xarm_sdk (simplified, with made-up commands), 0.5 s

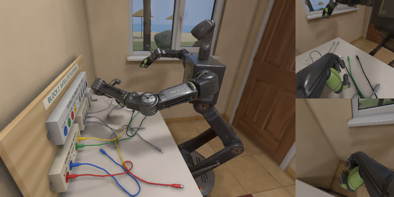R 454 -412 207, 64 31 -70, 26 -95 -18, 10, tips 17 29 107, 17 65 108, 7 44 74, -10 40 66, -21 40 59. L 475 136 112, -50 7 -86, 14 99 1, 10, tips 17 -29 106, 17 -65 107, 6 -43 74, -10 -40 66, -21 -39 60. Base. Camera 300 937 574, 5 -89 -45, -100 -7 3
right.set_servo_cartesian([454.2, -411.8, 206.7, -165.8, -43.7, 5.5])
right.set_gripper_position(91)
right.move_thumb(17.3, 29.1, 106.7)
right.move_index(17.4, 65.3, 108.1)
right.move_middle(6.6, 43.5, 74.4)
right.move_ring(-10.0, 40.1, 66.3)
right.move_little(-21.1, 39.5, 59.3)
left.set_servo_cartesian([474.9, 135.8, 111.7, 179.5, -30.2, 172.5])
left.set_gripper_position(87)
left.move_thumb(17.5, -29.4, 106.4)
left.move_index(17.5, -65.2, 107.5)
left.move_middle(6.2, -43.2, 74.4)
left.move_ring(-9.8, -39.9, 65.6)
left.move_little(-21.4, -39.3, 59.6)
base.move(0.0, 0.0, 0.0)

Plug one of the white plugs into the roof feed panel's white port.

right.set_servo_cartesian([454.6, -412.0, 206.3, -165.8, -43.6, 5.5])
right.set_gripper_position(95)
right.move_thumb(18.1, 28.8, 106.6)
right.move_index(17.3, 65.1, 108.1)
right.move_middle(6.6, 43.6, 74.6)
right.move_little(-20.8, 39.6, 59.5)
left.set_servo_cartesian([475.2, 135.6, 111.6, 179.5, -30.1, 172.5])
left.set_gripper_position(86)
left.move_thumb(17.4, -29.5, 106.4)
left.move_index(17.4, -64.9, 107.4)
left.move_middle(6.3, -43.4, 74.7)
left.move_ring(-9.9, -39.8, 65.6)
left.move_little(-20.7, -39.5, 58.9)
base.move(1.6, 17.7, -11.9)
